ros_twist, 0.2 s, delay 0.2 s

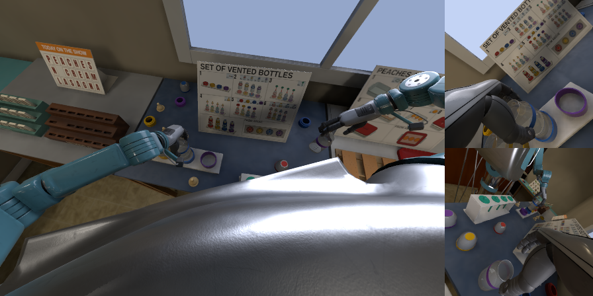R 276 -503 145, 0 0 -100, 22 97 0, 75, tips 15 2 125, 21 92 126, 4 91 125. L 375 74 127, 0 0 -100, -90 44 0, 51, tips 15 -13 124, 22 -78 126, 4 -78 126. Base. Camera 96 -15 644, 41 -10 -91, -25 -97 0

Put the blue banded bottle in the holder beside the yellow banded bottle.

right_twist: {linear: {x: -0.001, y: -0.001, z: -0.002}, angular: {x: 0.00, y: 0.00, z: 0.00}}
right_gripper: {position: 0.075}
right_thumb: {thumb_x: 0.000, thumb_y: 0.000, thumb_z: 0.000}
right_index: {index_x: 0.000, index_y: 0.000, index_z: 0.000}
right_middle: {middle_x: 0.000, middle_y: 0.000, middle_z: 0.000}
left_twist: {linear: {x: 0.000, y: 0.000, z: 0.000}, angular: {x: 0.00, y: 0.00, z: 0.00}}
left_gripper: {position: 0.036}
left_thumb: {thumb_x: 0.000, thumb_y: 0.000, thumb_z: 0.000}
left_index: {index_x: 0.000, index_y: 0.000, index_z: 0.000}
left_middle: {middle_x: 0.000, middle_y: 0.000, middle_z: 0.000}
cmd_vel: {linear: {x: 0.000, y: 0.000}, angular: {z: 0.00}}
